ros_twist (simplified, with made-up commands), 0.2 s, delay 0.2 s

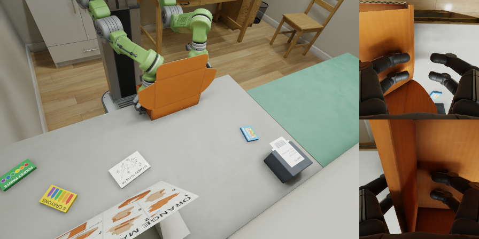R 601 -120 852, 2 -8 -100, 0 100 -8, 39, tips 18 -27 131, 18 28 130, -18 27 130, -18 -27 130. L 597 131 948, 17 0 -98, 2 100 0, 32, tips 19 25 131, 18 -23 130, -18 -25 131, -18 25 131. Base. Camera 1149 -364 1554, -48 39 -78, 51 86 11

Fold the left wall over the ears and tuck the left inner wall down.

right_twist: {linear: {x: 0.000, y: 0.000, z: 0.000}, angular: {x: 0.00, y: 0.00, z: 0.00}}
right_gripper: {position: 0.058}
right_thumb: {thumb_x: 0.000, thumb_y: 0.000, thumb_z: 0.000}
right_index: {index_x: 0.000, index_y: -0.005, index_z: 0.000}
right_middle: {middle_x: 0.000, middle_y: 0.000, middle_z: 0.000}
right_ring: {ring_x: 0.000, ring_y: 0.000, ring_z: 0.000}
left_twist: {linear: {x: -0.002, y: -0.018, z: -0.077}, angular: {x: -0.03, y: -0.11, z: 0.00}}
left_gripper: {position: 0.037}
left_thumb: {thumb_x: 0.000, thumb_y: 0.000, thumb_z: 0.000}
left_index: {index_x: 0.000, index_y: -0.007, index_z: 0.005}
left_middle: {middle_x: 0.000, middle_y: 0.000, middle_z: 0.000}
left_ring: {ring_x: 0.000, ring_y: 0.000, ring_z: 0.000}
cmd_vel: {linear: {x: 0.000, y: 0.000}, angular: {z: 0.00}}
